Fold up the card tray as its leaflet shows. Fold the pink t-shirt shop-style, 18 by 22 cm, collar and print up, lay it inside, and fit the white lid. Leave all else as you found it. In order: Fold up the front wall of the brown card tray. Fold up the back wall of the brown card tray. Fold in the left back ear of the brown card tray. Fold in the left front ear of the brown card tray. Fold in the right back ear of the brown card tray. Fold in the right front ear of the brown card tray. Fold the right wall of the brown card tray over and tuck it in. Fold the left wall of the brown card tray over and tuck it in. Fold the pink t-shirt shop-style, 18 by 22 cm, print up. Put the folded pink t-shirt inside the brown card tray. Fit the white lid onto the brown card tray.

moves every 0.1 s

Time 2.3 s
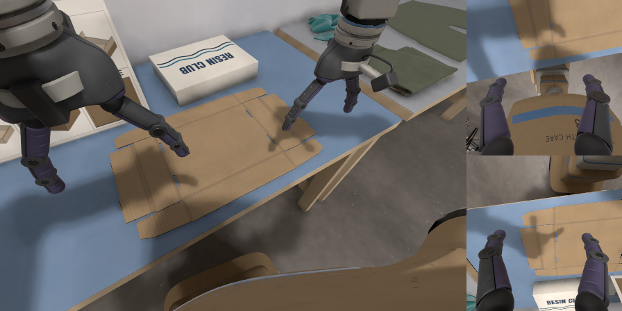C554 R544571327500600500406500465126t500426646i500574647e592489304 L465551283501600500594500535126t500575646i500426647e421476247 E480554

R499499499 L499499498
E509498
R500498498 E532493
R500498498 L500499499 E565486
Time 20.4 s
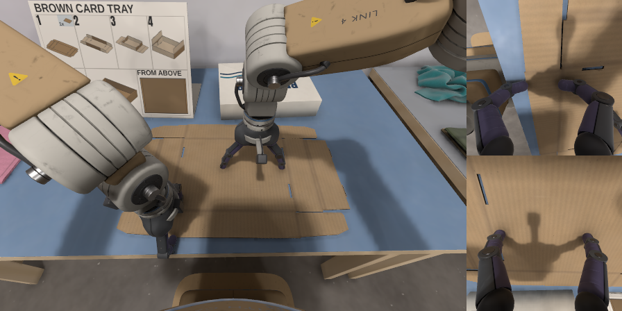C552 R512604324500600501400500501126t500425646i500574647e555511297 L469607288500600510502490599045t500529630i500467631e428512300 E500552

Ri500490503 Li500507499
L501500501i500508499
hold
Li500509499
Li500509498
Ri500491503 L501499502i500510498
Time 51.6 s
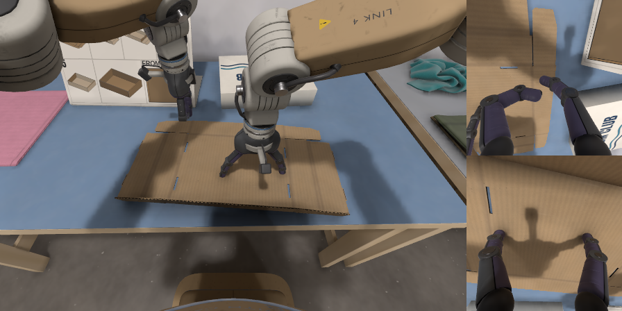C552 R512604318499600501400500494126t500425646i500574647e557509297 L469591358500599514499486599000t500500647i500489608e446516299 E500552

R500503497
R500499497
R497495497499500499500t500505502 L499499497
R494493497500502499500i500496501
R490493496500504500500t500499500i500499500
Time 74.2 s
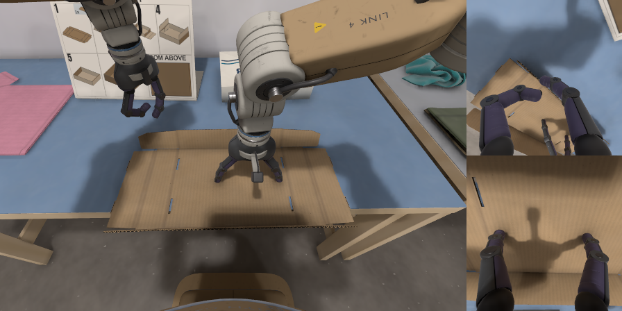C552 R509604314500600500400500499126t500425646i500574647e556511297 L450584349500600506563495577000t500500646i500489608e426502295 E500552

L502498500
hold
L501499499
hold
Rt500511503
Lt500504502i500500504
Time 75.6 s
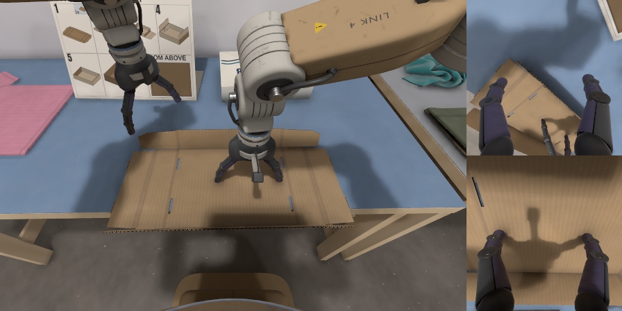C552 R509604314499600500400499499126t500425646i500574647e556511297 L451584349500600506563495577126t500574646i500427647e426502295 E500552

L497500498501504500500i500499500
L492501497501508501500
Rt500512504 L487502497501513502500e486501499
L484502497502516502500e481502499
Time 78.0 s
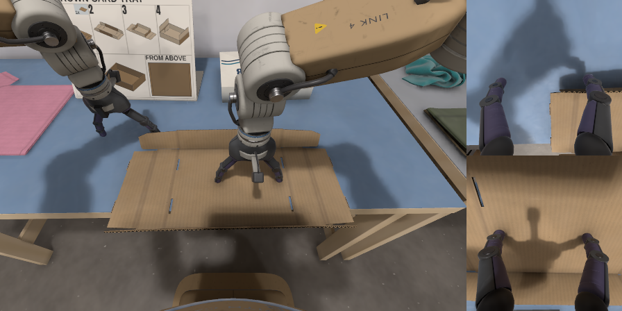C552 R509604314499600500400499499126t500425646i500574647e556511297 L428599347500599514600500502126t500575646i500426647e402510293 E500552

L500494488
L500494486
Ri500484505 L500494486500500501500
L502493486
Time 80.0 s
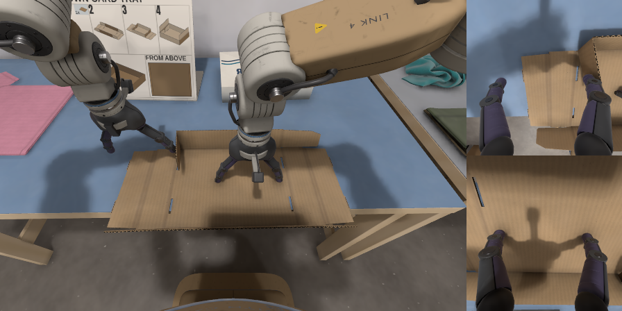C552 R509604314499600500400499499126t500425646i500574647e556511298 L445593327499599514600500502126t500574646i500426647e403504291 E500552

L515500501
Rt500510504 L514501502
L514501503
L514501505
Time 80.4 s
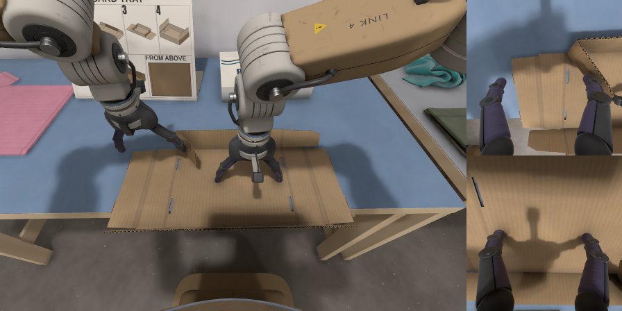C552 R509604314499600500400499499126t500425646i500574647e556511297 L451593329499599514600500502126t500575646i500426647e408504293 E500552

L513502506
L510502505
L506501503t500501500
L504500501
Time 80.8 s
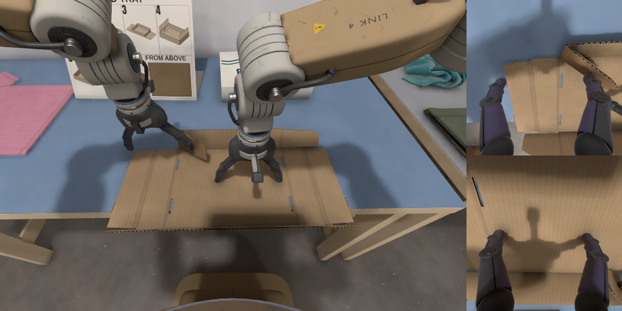C552 R509604314500600500400500499126t500425646i500574647e556511297 L454595331499599514600500502126t500575646i500426647e412505295 E500552

Lt500501500
hold
Ri500486504
hold
hold
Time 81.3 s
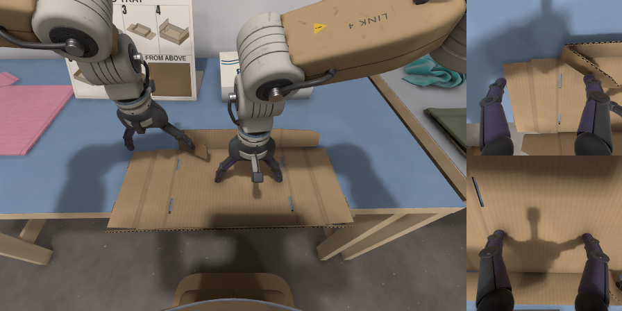C552 R509604314500600500400500499126t500425646i500574646e556511297 L455595331499599514600500502126t500575646i500426647e413505295 E500552

L502499501
Rt500510503 L503500503t500499500
L504501503
L504501503
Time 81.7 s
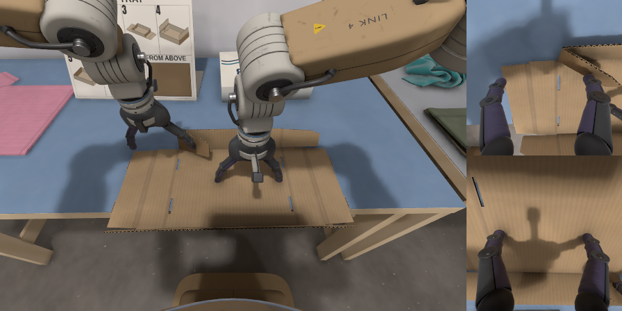C552 R509604314500600500400500499126t500425646i500574646e556511297 L456595332500599514600500502126t500574646i500426647e414506295 E500552

Ri500486505 L502500502500500500500
L501499500
hold
hold
L497497496
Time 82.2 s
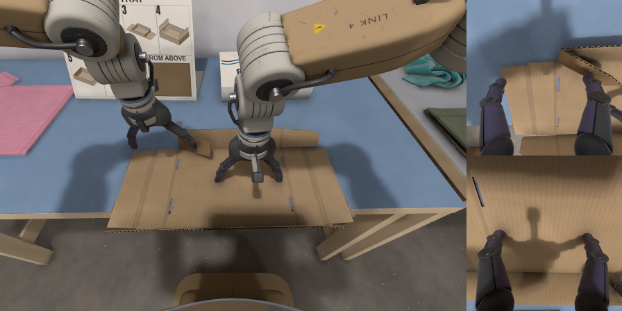C552 R509604314500600500400500499126t500425646i500574647e556511297 L456595333500599514600500502126t500574646i500426647e414506296 E500552

L493496492
R501508499 L487494490
L482494489
L479495490
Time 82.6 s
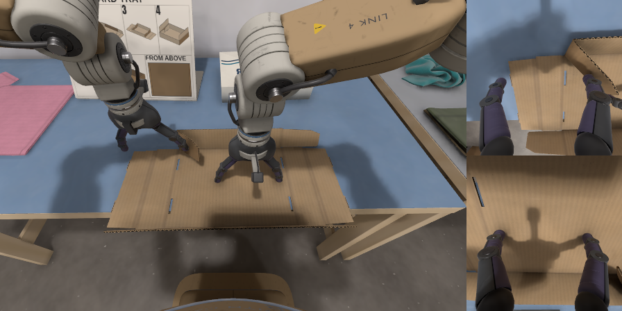C552 R509604314500600500400500499126t500425646i500574647e556511297 L450593329500599514600500502126t500574646i500426647e408505293 E500552

Rt500510504 L478495493e482495490
L478496499
L479497503499500500500
L480495502497500500500
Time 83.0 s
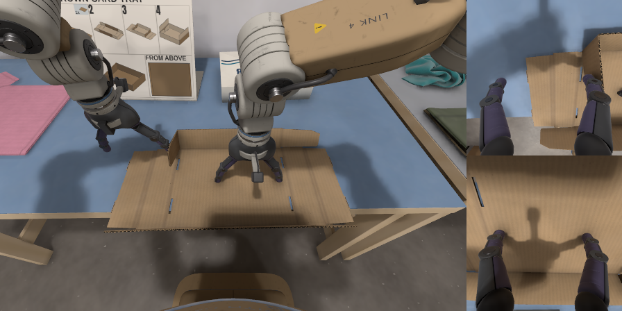C552 R509604314499600500400499499126t500425646i500574647e556511297 L441592328500599514600500502126t500574646i500426647e400504289 E500552

L481493498496500500500
L483490493495499500500
L484488490495500501500
L488490485495500501500
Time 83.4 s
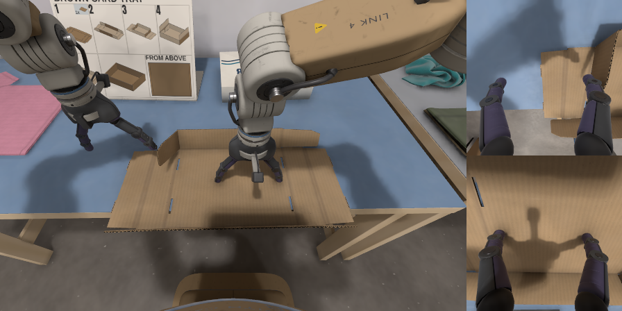C552 R509604314499600500400499499126t500425646i500574647e556511297 L433589326500600507600500502126t500574646i500426647e395502286 E500552

L493493480494500500500
Ri500487504 L497494477494500500500
L499495476495500500500
Rt500510503 L499496476496500501500
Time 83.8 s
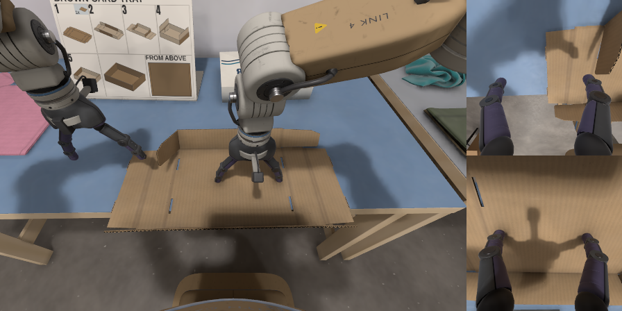C552 R509604314499600500400499499126t500425646i500574647e556511297 L430586317500600500600500502126t500574646i500426647e391501282 E500552

L500496476495500500500
L500496476495500500500e497493492
L499496476495500500500e498489490
L499496475495500500500e497492491
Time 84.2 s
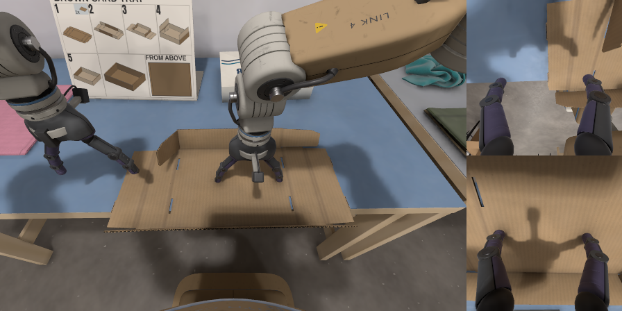C552 R509604314499600500400499499126t500425646i500574647e556511298 L430585306500600494600500502126t500574646i500426647e389498279 E500552

L500496476495500500500
Rt500510504i500487504 L500496476495500500500
L500497476495500500500
L501498476495500500500
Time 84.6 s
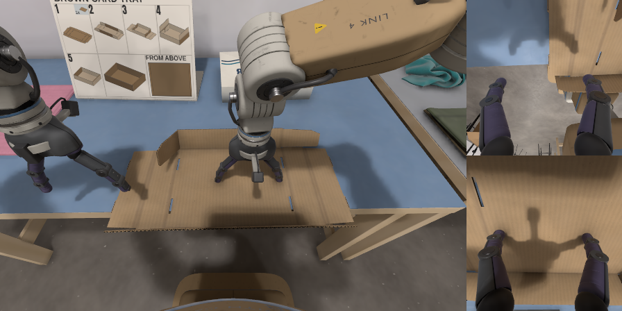C552 R509604314499600500400499499126t500425646i500574647e556511298 L429584296500599487600500502126t500574646i500426647e386498275 E500552

L502499476495500500500
Ri500488504 L503500476494500500500
L503500476495500500500
L502500475495500500500
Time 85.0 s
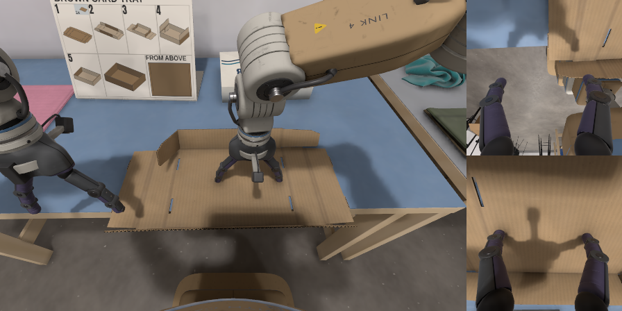C552 R509604314500600500400500499126t500425646i500574647e556511298 L430584285500598480600500502126t500574646i500426647e384498274 E500552

L502500476495500500500
L503502478495499500500
L503505481495499500500
L502511487
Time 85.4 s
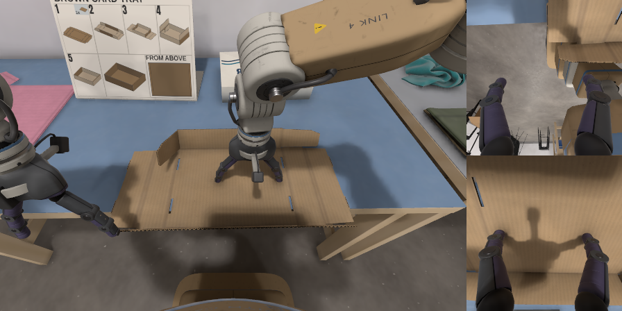C552 R509604314500600500400500499126t500425646i500574647e556511298 L430586276500596473600500503126t500574646i500426647e383500274 E500552

L501518494
L501521498
L501522499
L501518499
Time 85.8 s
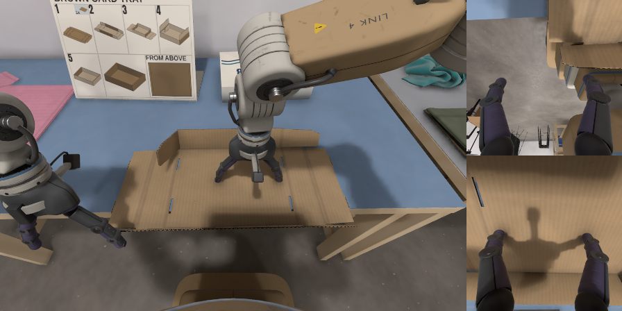C552 R509604314500600500400500499126t500425646i500574647e556511298 L430595275500596472600500503126t500574646i500426647e383505278 E500552

L501513499
Rt500509503
L501501500
hold
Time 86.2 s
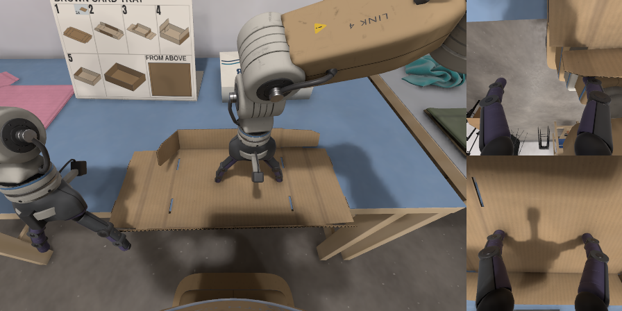C552 R509604314500600500400500499126t500425646i500574647e556511298 L430599275500596472600500503126t500574646i500426647e383508280 E500552

Ri500489503
L500498500
Ri500489504 L500498502500501500500
L499498506
L499497510501500500500
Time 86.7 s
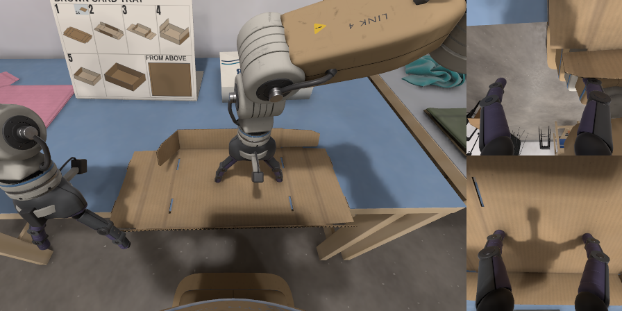C552 R509604314500600500400500499126t500425646i500574647e556511298 L430598276500596472600500502126t500574646i500426647e383508280 E500552

L499496513502500499500
L500495514503501500500
L501495514504500501500
L503495515504500500500
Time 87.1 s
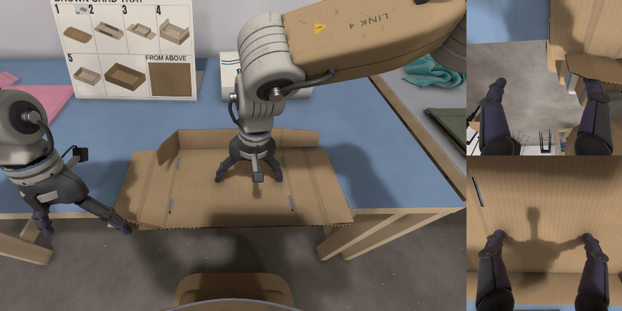C552 R509604314500600500400500499126t500425646i500574647e556511298 L430597282500597476600500501126t500575646i500426647e384507280 E500552

L505496514504500500500
L507496513504500500500
L508496513504500500500
L509496512504500500500
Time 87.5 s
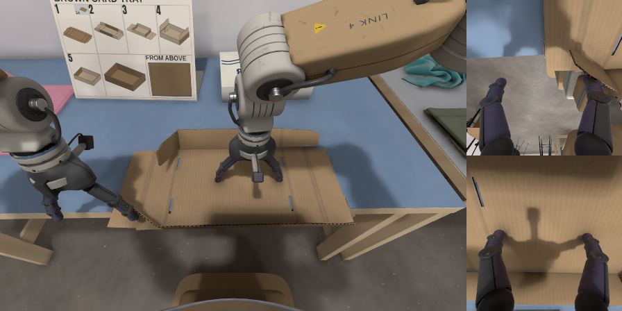C552 R509604314500600500400500499126t500425646i500574647e556511298 L432596288501598481600499501126t500574646i500426647e386506281 E500552

L511496510504500501500e511493505
L513497509504499500500e512493505
L514497508503499500500t500501500e510496506
L514498507503500500500
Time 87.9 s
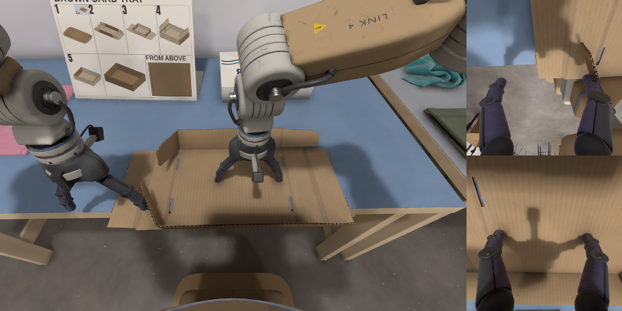C552 R509604314500600500400500499126t500425646i500574647e556511298 L437595293500599486600500501126t500574646i500426647e391503283 E500552

L515498506504500500500
L515498505504500500500
L515498504503500500500
L516499503503500500500
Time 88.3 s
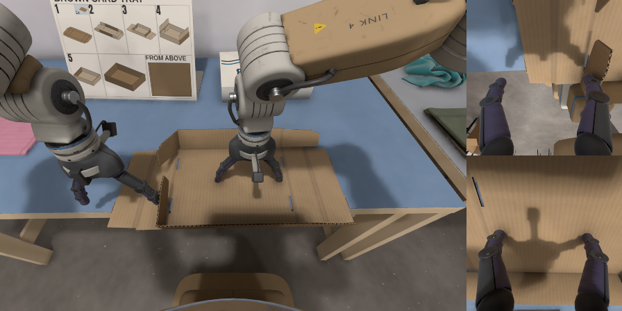C552 R509604314500600500400500499126t500425646i500574647e556511298 L443594296500600491600500501126t500574646i500426647e396502286 E500552

L516500500
L516500498
L516500497
L516501495
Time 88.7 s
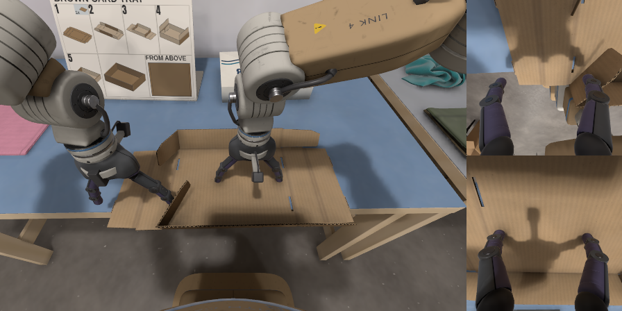C552 R509604314500600500400500499126t500425646i500574647e556511298 L449595295500600493600500501126t500574646i500426647e402502289 E500552

L515501493t500502499
Ri500489503 L514501491
L513502490
L510502491
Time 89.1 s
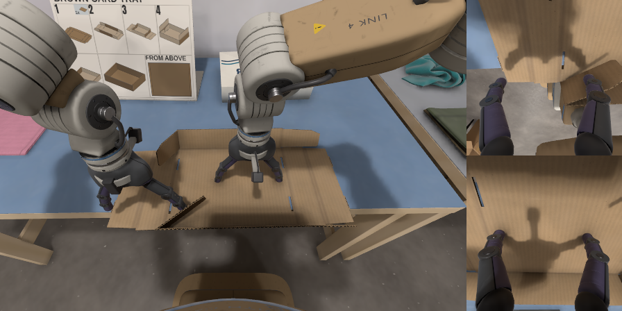C552 R509604314500600500400500499126t500425646i500574646e556511297 L455596292500600493600500501126t500575646i500426647e407502292 E500552

Ri500489504 L508501493
hold
Lt500499500
hold
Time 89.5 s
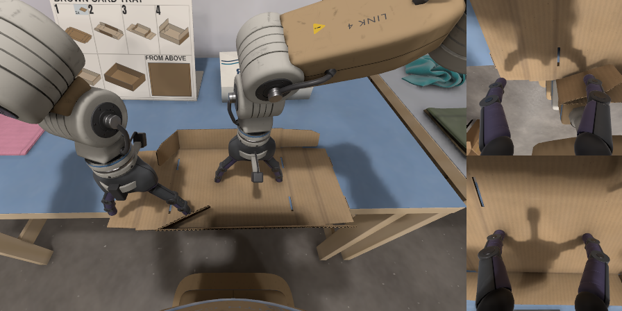C552 R509604314500600500400500499126t500425646i500574646e556511297 L457596291500600493600500501126t500575646i500426647e409502292 E500552

hold
hold
L498497502
L494496505
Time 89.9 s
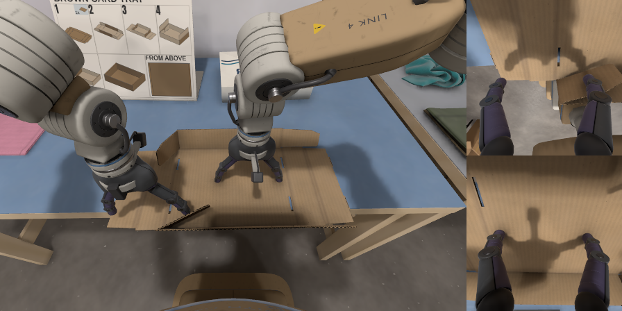C552 R509604314500600500400500499126t500425646i500574646e556511297 L457596291500600493600500501126t500575646i500426647e408502292 E500552

L489496507e490496494
L485495509
L483495508
L482496506
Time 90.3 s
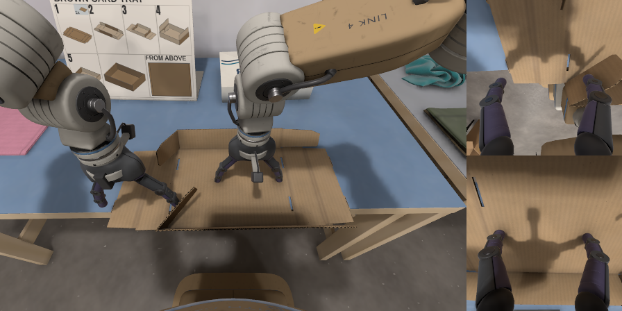C552 R509604314500600500400500499126t500425646i500574646e556511297 L450595295501600493600500501126t500574646i500426647e402501289 E500552

L481497503
L480498500
L481497497
L483496494
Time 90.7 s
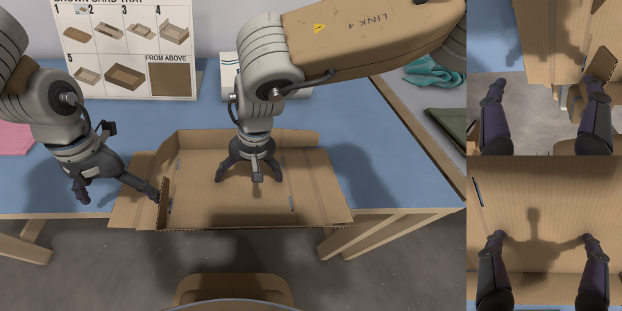C552 R509604314500600500400500499126t500425646i500574646e556511297 L442594295501600493600499501126t500574646i500426647e394502285 E500552

Ri500489505 L487491495
L489485498500499501500
L491481499
Ri500489504 L492481500
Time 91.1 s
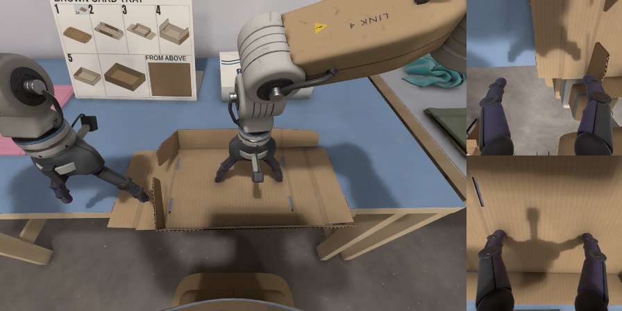C552 R509604314499600500400499499126t500425646i500574647e556511298 L436589294500600493600500502126t500574646i500426647e389500280 E500552

Ri500489503 L494485500
L496489500
L498493500
hold
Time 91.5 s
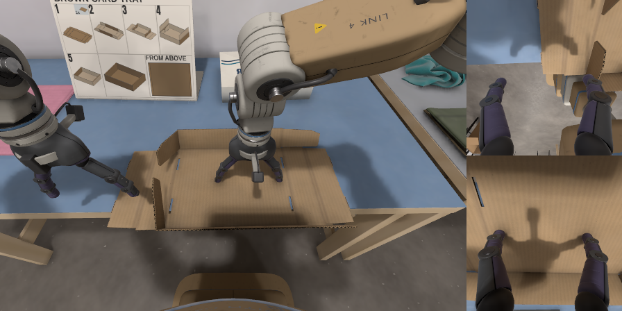C552 R509604314500600500400500499126t500425646i500574647e556511298 L434584294500600493600500502126t500574646i500426647e387498277 E500552

hold
hold
R502501499 L505496501
R502493499 L509493504
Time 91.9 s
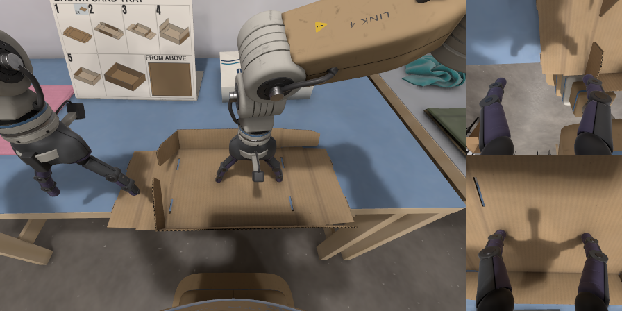C552 R509603314500600500400500499125t500429647i500570648e557511297 L435583295500600493600500502126t500574646i500426647e388498277 E500552

R502481500 L515491506
R504470500t500501500i500498500 L519491507501500500500
R508467501t500494498i500507497 L522493507e520492509
R511468503501499500500t500493498i500509497 L523496508501500500500
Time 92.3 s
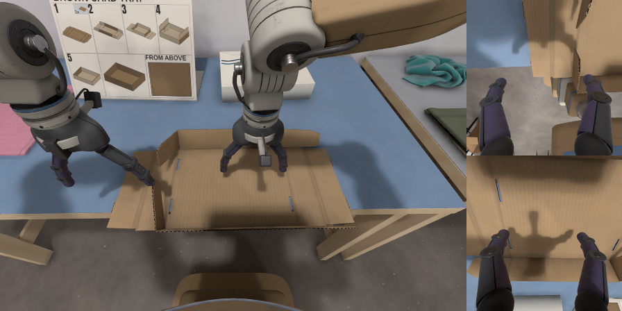C552 R511592315500600501400500499121t500429648i500568648e559504295 L443580298500600493600500502126t500574646i500426647e395495279 E500552

R514470505t500494498i500508498 L523498508502500500500
R517473507501500499500 L525499508
R521480509501500499500 L524499508
R524487512 L524498508501500500500
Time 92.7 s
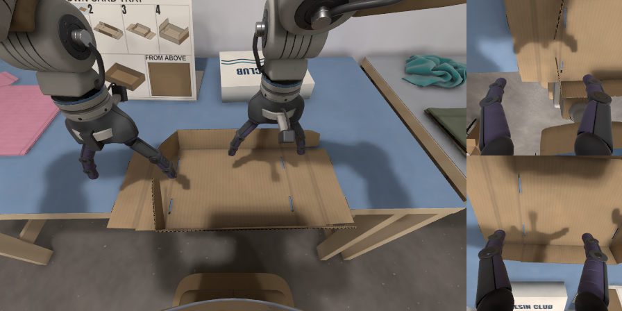C552 R519582319500600502400500498126t500425646i500574647e565498292 L453580302500600495600500502126t500574646i500426647e404494284 E500552

R527493515501500500500 L525498508
R529497516502500500500e516497498 L524499508502500500500
R529498516 L524500507
R529498516502500500500 L524501505502500499500
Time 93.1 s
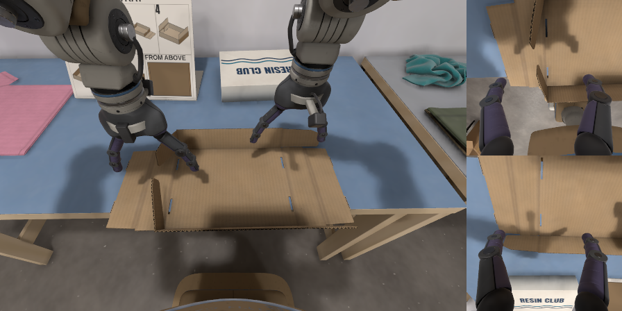C552 R531580326500600504400500498126t500425646i500574647e572496290 L463580306499600496600501502126t500574646i500426647e414493287 E500552

R528498516 L524501505
R528498516502500499500 L524502505
R529498517502500499500 L524502504501500500500
R528498516502500500500 L524502504502500500500
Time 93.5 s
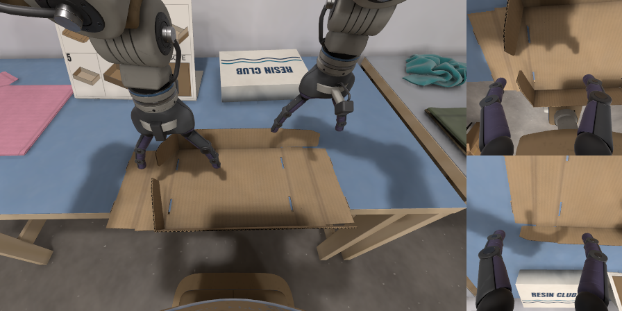C552 R543580334500600506400500498126t500425646i500574647e579496290 L474581308500600498600500502126t500574646i500426647e424494290 E500552

R528499516502500500500 L523502504
R528500517502500500500 L523503504502500499500
R526502517502500499500 L521506503
R526505517503500499500 L517510502
